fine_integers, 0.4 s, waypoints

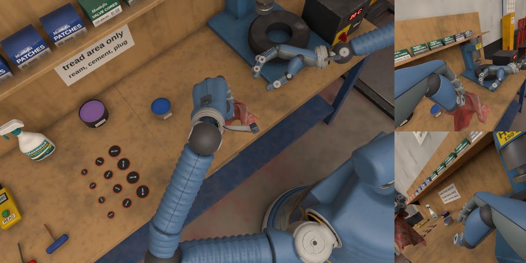R 576 -27 1025, -1 91 -41, 96 11 24, 46, tips 26 39 198, 37 110 200, 8 110 200, -22 112 194. L 496 222 1203, 8 -36 -93, -89 40 -24, 0, tips 28 -61 196, 37 -86 200, 8 -85 199, -22 -81 194. Camera 55 566 2170, 40 -19 -90, -60 -80 -9
57571,-2723,102546,-13274,-17455,-11257,4555,2615,3883,19847,3652,11046,20021,752,11010,19959,-2214,11150,19378,49618,22161,120316,15630,-25230,5430,0,2820,-6084,19629,3710,-8600,19985,755,-8519,19921,-2189,-8094,19411

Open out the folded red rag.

57557,-2836,102570,-13267,-17449,-11268,4517,2597,3884,19850,3651,11052,20024,750,10998,19957,-2217,11174,19384,57475,18553,121925,18502,-25085,5078,0,2939,-7961,18972,3579,-7268,19412,799,-7841,19613,-2190,-8085,19412
